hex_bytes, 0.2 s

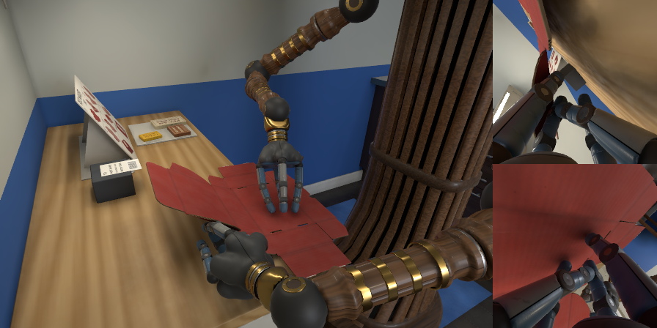R 106 497 710, 5 77 -64, 1 -64 -77, 0, tips 0 27 161, 34 2 190, -1 35 190, -29 7 188. L -65 471 518, -51 30 80, 28 94 -18, 0, tips 0 -27 160, 32 -5 190, -1 -33 189, -24 -3 188. Base. Camera 1382, 1 46 89, 100 -1 0

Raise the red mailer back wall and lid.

7E88207FE87B8FC8BAFFF8008008008008008008008008007E77E98098397D081585A88280CFFF8008008008008008007FF811802800800800800800800
